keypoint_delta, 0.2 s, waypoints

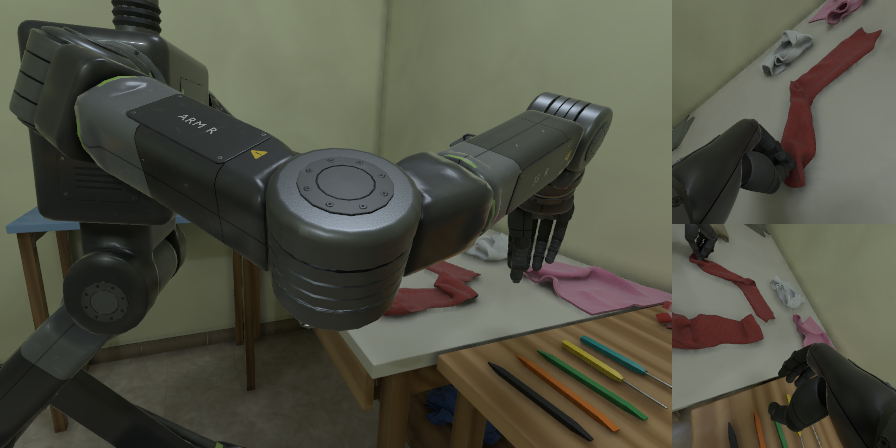R 272 197 521, 0 100 0, 42 0 91, 37, tips 15 21 124, 21 73 125, 4 73 125, -12 73 122, -28 75 109. L 51 316 937, 0 100 0, -84 0 -54, 0, tips 13 -46 121, 21 -45 124, 3 -50 127, -13 -47 122, -27 -49 109. Base. Camera 1139, 1 26 96, 100 -4 0

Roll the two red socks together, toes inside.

R500500500498500496502500504t500500500i500500500m500499500r500499500l500500500 L500498500485500490515500510t502523504i500475503m501481500r499476502l498474501 B500500500
